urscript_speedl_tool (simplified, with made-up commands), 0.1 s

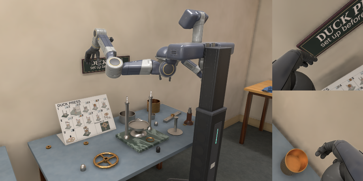R 266 414 1783, 0 100 0, -82 0 58, 75, tips 15 1 124, 24 90 126, 6 93 125, -10 40 66, -21 39 60. L -284 232 1427, 0 100 0, 62 0 -78, 96, tips 15 12 123, 21 -106 124, 4 -106 125, -13 -107 122, -28 -104 102. Base. Camera 740, 1 28 96, 100 -2 0

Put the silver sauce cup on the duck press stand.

right: speedl(in_tool([0.159, 0.011, 0.172, 0.00, 0.00, 0.00]), a=5)
right: rq_move(70)
right: set_thumb([0.000, 0.028, 0.000])
right: set_index([0.002, -0.015, 0.000])
right: set_middle([0.000, -0.011, 0.000])
right: set_ring([0.000, 0.000, 0.000])
right: set_little([0.000, 0.000, 0.000])
left: speedl(in_tool([0.000, 0.000, 0.000, 0.00, 0.00, 0.00]), a=5)
left: rq_move(0)
left: set_thumb([0.000, 0.000, 0.000])
left: set_index([0.000, 0.000, 0.000])
left: set_middle([0.000, 0.000, 0.000])
left: set_ring([0.000, 0.000, 0.000])
left: set_little([0.000, 0.000, 0.000])
set_base([0.000, 0.000, 0.00])
